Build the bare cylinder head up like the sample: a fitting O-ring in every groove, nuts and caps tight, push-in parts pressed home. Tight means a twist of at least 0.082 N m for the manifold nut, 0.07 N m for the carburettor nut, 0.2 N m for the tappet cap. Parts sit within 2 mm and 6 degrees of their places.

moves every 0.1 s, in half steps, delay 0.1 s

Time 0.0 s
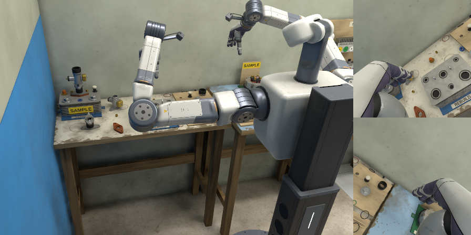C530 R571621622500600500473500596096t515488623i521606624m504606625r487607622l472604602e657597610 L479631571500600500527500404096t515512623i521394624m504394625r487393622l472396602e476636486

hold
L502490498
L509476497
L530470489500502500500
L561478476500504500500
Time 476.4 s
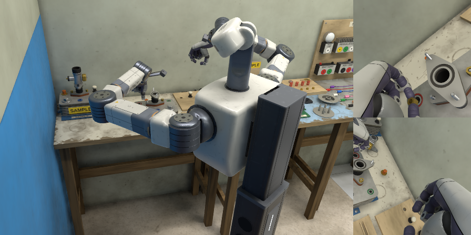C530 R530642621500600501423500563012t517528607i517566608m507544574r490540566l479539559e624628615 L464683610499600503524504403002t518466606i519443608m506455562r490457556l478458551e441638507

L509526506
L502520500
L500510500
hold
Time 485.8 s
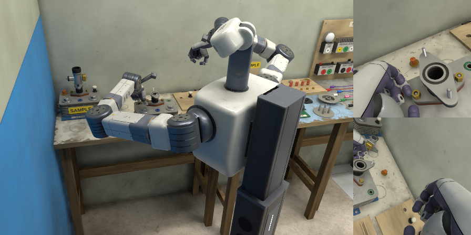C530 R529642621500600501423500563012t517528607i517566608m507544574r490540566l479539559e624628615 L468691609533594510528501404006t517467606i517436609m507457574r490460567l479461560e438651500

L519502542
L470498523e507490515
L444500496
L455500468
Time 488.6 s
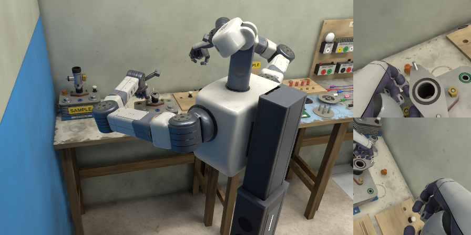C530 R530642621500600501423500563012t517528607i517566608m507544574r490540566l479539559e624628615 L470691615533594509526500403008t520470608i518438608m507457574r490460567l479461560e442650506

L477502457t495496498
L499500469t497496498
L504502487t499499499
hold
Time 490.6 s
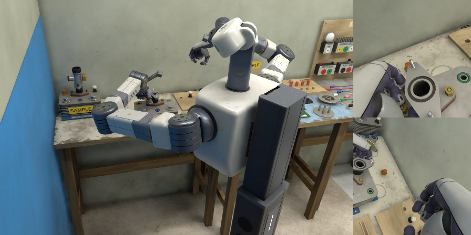C530 R530642621500600501423500563012t517528607i517566608m507544574r490540566l479539559e624628615 L472691615532594511532501405006t516469607i518438608m507457574r490460567l479461560e442650505

L461500465500482500500
L489500458500482500500t496498497i499498500e476496463
L533502483500484500500i500498500
L552500515500484500500t500499500i500501500
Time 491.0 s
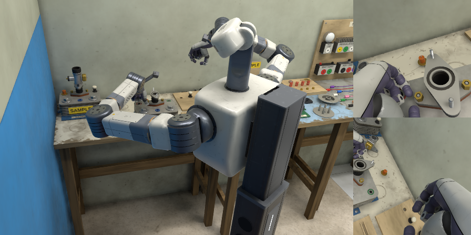C530 R529642621500600501423500563012t517528607i517566608m507544574r490540566l479539559e624628615 L467691609531594515543501410007t517469606i518437608m507457574r490460567l479461560e438650500

L536500539498484500500t501497499i501505498m500500499r500500499l500500499
L501502541498484500500t501492497i502512495m500500497r500500497l500500497
L461500514t502487494i503513493
L450500483i502509495m500500497r500500497l501500497
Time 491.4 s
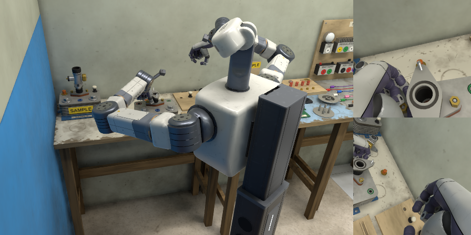C530 R530642621500600501423500563012t517528607i517566608m507544574r490540566l479539559e624628615 L471691615529594518553500415000t517465604i519443605m507457572r490460565l479461558e442650506

L466502460t499505503i499494504m500500502r500500502l500500502
L494504454500498502500t494510504m500500503r500500502l500500502e476496463
L523502472t492515505
L535504500t488514504i499497501r500500501l500500501
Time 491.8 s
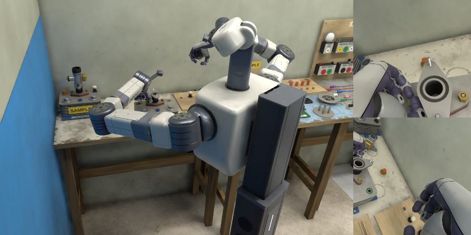C530 R530643622500600500423500563012t517528607i517566608m507544574r490540566l479539559e624628615 L469691611528594519554501416001t523463606i518438608m507457573r490460565l478461559e439650502

L527502533t496503501
L503504543498504500500t499498499i500505498
L466502519500512500500
L450498483502522500500t502497499
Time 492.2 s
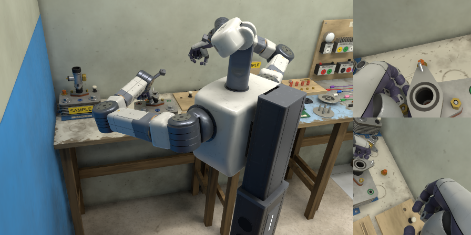C530 R530642621500600500423500563012t517528607i517566608m507544574r490540566l479539559e624628615 L471692616529594518553500415007t516469607i518438608m507457574r490460566l478461559e442650506

L462498459502526500500t501497499
L483500455500526500500
L524502478500528498500t497495497
L553502509500530500500t499499500
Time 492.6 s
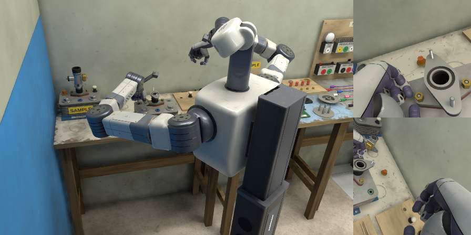C530 R529642621500600501423500563012t517528607i517566608m507544574r490540566l479539559e624628615 L467692608532594512535501406004t518467606i518439608m507457574r490460566l478461559e438651499

L549498535500530500500
L541496548500534498500i500500501e532494550
L516494539500534498500t500501500i499497503
L483496517500532502500
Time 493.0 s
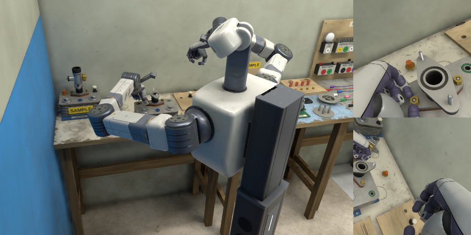C530 R528642620501600501422500563012t517528607i517566608m507544574r490540566l479539559e624628615 L470692613535594506517500402005t517469608i518440607m507457574r490460566l478461559e441651504

L458500487502528502500
L473502469502526500500t498495496i500500499
L509502471500516500500t496494495
L549500488498506500500t499500499i500498500
